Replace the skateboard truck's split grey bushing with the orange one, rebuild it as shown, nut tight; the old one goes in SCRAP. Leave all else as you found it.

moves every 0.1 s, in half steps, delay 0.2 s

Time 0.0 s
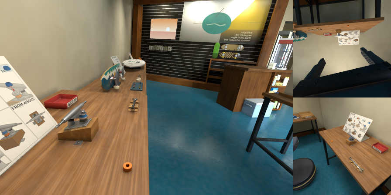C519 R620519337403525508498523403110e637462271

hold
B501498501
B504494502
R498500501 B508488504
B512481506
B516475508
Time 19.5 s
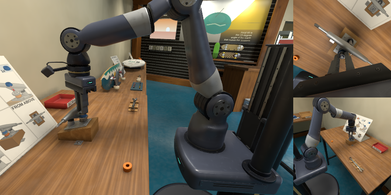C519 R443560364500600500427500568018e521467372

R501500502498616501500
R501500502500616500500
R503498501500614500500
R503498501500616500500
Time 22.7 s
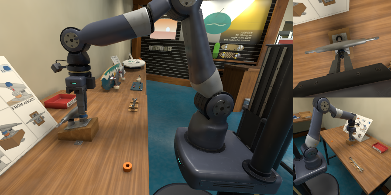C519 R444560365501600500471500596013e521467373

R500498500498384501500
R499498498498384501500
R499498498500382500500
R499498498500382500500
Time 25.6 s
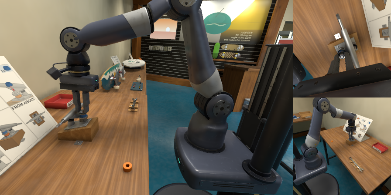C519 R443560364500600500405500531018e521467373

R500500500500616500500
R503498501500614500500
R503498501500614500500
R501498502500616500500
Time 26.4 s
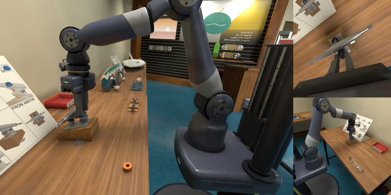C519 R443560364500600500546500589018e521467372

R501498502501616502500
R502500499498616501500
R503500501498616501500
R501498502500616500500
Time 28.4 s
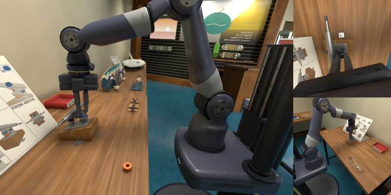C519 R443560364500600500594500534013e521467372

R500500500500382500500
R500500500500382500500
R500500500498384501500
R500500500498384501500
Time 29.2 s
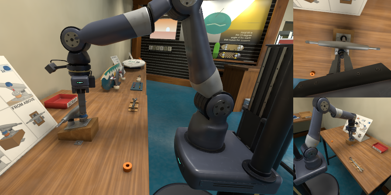C519 R444560365500600500441500581013e521467373

R500500500498384501500
R500500500498384501500
R500500500500384500500
R502500499500384500500
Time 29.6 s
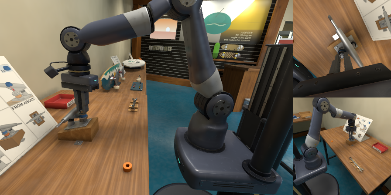C519 R443560365500600500402500518013e521467373

R502500499500384500500
R502500499500384500500
R502500499498382501500
R502500499498410501500
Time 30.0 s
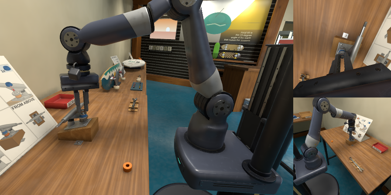C519 R443559365500600500430500428013e521467372

R502500499500456500500
hold
hold
R502500499500500500510
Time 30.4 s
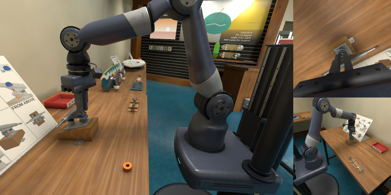C519 R443559364500600500475500403013e521467372

R502500499500500500505
hold
hold
R501498502498510501500
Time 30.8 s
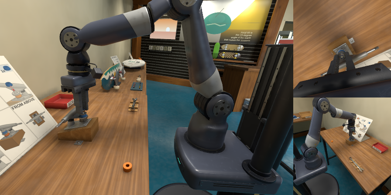C519 R443560364500600500476500403018e521467372

R501498502498548501500
R501498502500592500500
R503498501500612500500
R503500501500614500500
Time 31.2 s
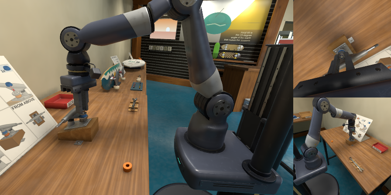C519 R443560364500600500462500408018e521467373

R501500502500616500500
R501498502500616500500
R503498501500614500500
R503498501500614500500
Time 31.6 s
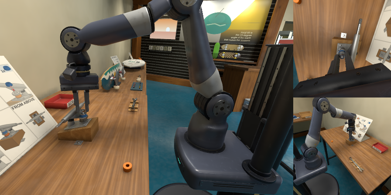C519 R443560364500600500405500468018e521467372

R500500500500616500500
R500500500500618500500
R503498501500616500500
R503498501498614501500
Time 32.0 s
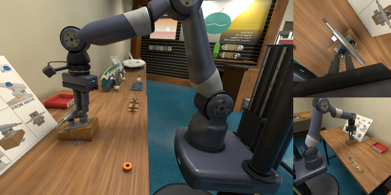C519 R443560364500600500420500560018e521467372

R501498502498614501500
R501500502500614500500
R503500501500614500500
R503498501500616500500
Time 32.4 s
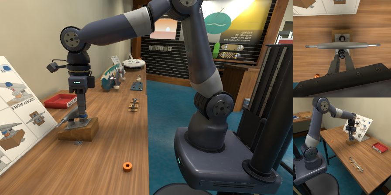C519 R443559364500600500483500599018e521467373

R501498502500614500500
R501500502500614500500
R503500501498618501500
R503498501498616501500
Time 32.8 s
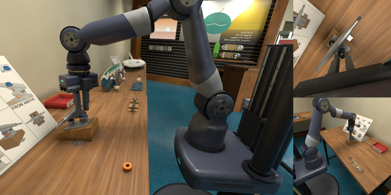C519 R443560364500600500571500570018e521467372

R501498502500616500500
R500498500500616500500
R502498499500616500500
R503498501500608500500
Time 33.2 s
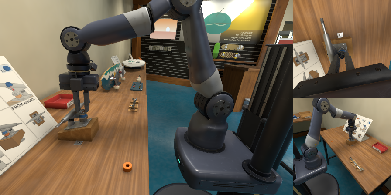C519 R443560364500600500600500501018e521467373

R501500502500572500500
R501500502500534500482
R501498502500510500500
hold
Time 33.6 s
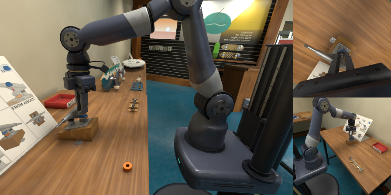C519 R443560364500600500573500432017e521467373

hold
R503498501501492502500
R503498501501456502500
R503498501500414500500
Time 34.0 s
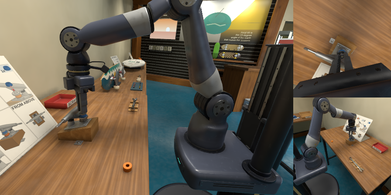C519 R443560364500600500573500432013e521467372

R501498502500396500500
R501498502500392500500
R501498502500392500500
R501498502500390500500
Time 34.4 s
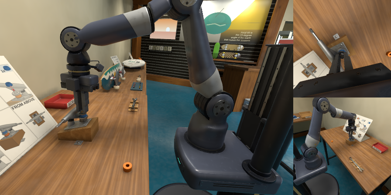C519 R443560364500600500600500496013e521467373

R501498502500392500500
R500498500500390500500
R500498500500392500500
R500498500500392500500
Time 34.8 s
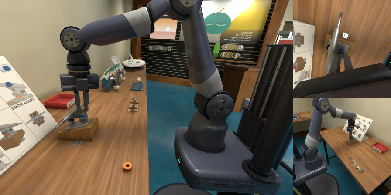C519 R444560364500600500571500570013e521467372

R500498500500394500500
R500498500500394500500
R500498500498390501500
R500498500498390501500
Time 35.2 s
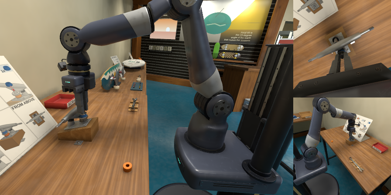C519 R444559364501600500499500600013e521467372

R500498500500392500500
R500498500500390500500
R500498500498392501500
R500498500498390501500
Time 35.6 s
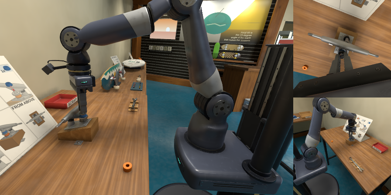C519 R444559365501600500427500568013e521467373

R500498500501392502500
R500498500501392502500
R500498500500392500500
R502498499500392500500
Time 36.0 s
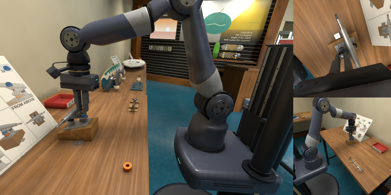C519 R443559365500600500400500493013e521467373

R502498499498392501500
R502498499498400501500
R502496499500438500500
R502494499500476500500
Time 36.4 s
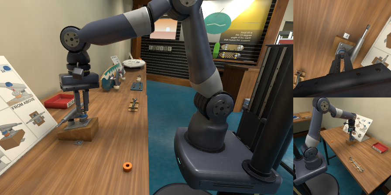C519 R443559364500600500428500430013e521467373

R502494499
hold
hold
hold
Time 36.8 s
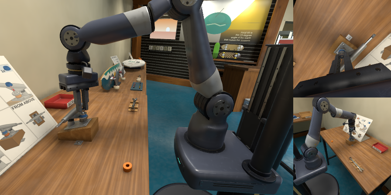C519 R443559364500600500443500418013e521467373

R500492500
R503486501500506500500
R512482501500526500500
R525480502500550500500
R538484502500562500500
R547492502500566500500
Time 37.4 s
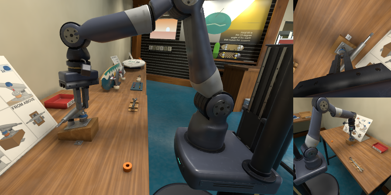C519 R445556364500600500433500426013e524465373

R551498501500568500500
R549504501500568500500
R543512502499568498500
R537518503499566498500
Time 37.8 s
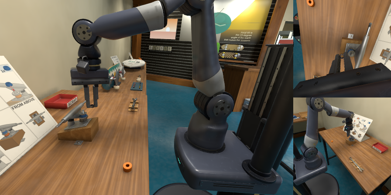C519 R453554364500600500408500462013e531462373

R529526502500566500500
R522532501500568500500
R514540502500568500500
R510546502500568500500
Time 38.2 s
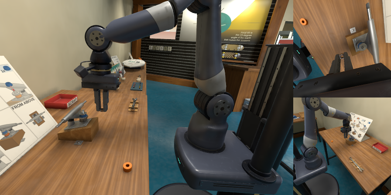C519 R462559364500600500402500518013e536460373

R507552501500568500500
R504552500500566500500
R504552500500564500500
R504552500498558501500
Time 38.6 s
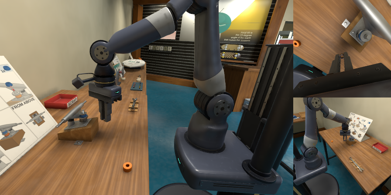C519 R464568364500600500419500559013e533461373

R503546501498538501500
R501536502500516500500
R501524502
R503514501
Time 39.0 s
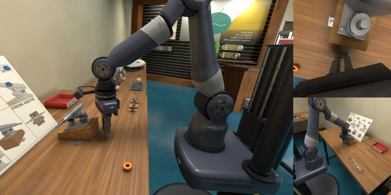C519 R464580364500600500448500586013e527464372

hold
hold
R500500500500500500510
R500500500500500500507
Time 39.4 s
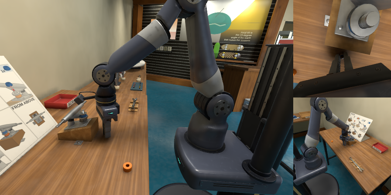C519 R464583364500600500450500587013e524465372

hold
hold
R501496502
R501482502
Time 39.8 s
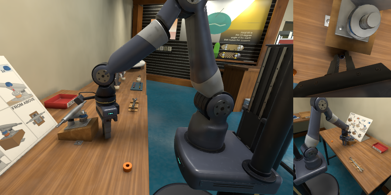C519 R464583364500600500450500587020e524465372

R501466502499500503515
R500452500499508507500
R498442501500516513500
R496424500499524521500
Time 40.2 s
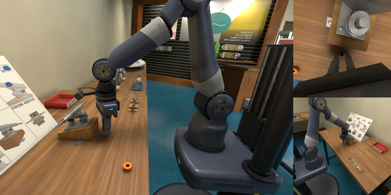C519 R464579364499600500450500587020e527464372

R489410501497532526500
R470412501494536529500
R445428501491538533500
R420458500488538532500
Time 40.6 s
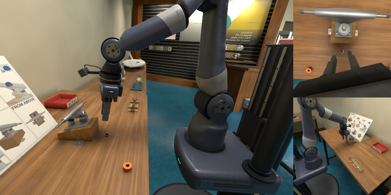C519 R462561364482598500470495595035e542459374

R410486500488532530500
R435520502491522519500
R465538501494512511500
R487540501498506505500
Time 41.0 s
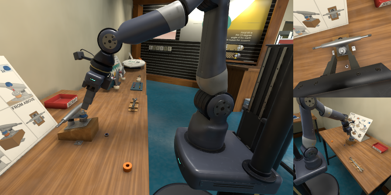C519 R445554364461592500496499600035e543458374

R499532503499502503500
R503516501
R503506501500500500465
hold
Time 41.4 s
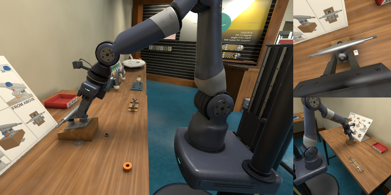C519 R442562364458591500500500600035e537460373

hold
hold
hold
hold
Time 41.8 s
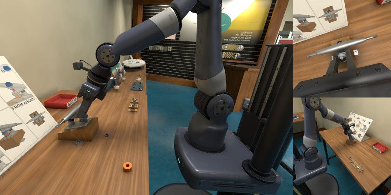C519 R442562364458591500500500600024e536460373

R500490500
R500482500
R503480501
R505478502
R523476502
R549476501
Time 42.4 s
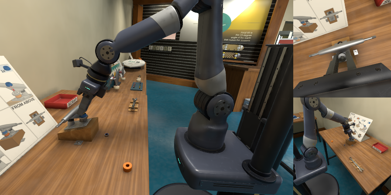C519 R442560364458591500500500600024e538460374

R575492500
R587516502
R572552502
R543580502
